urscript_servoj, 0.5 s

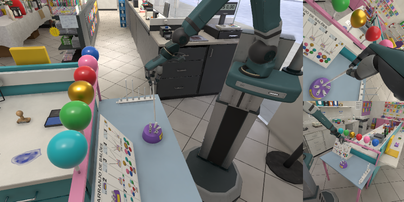R joints 54 18 122 3 0, 372 -404 269, 0 0 -100, 59 -81 0, 0, tips 15 36 124, 16 55 126, 6 44 68. Torso joints 829. Base. Camera 972 -67 673, -69 -40 -60, -51 86 3
servoj([0.9414, 0.3138, 2.1280, 0.0562, 0.0029])
rq_move(255)
set_thumb([0.015, 0.036, 0.124])
set_index([0.016, 0.055, 0.126])
set_middle([0.006, 0.044, 0.068])
set_torso([0.829])
set_base([0.000, 0.000, 0.0000])

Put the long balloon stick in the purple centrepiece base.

servoj([0.9409, 0.3131, 2.1296, 0.0550, 0.0030])
set_thumb([0.015, 0.042, 0.123])
set_index([0.016, 0.051, 0.124])
set_middle([0.006, 0.044, 0.069])
set_base([-0.004, 0.000, -0.0524])
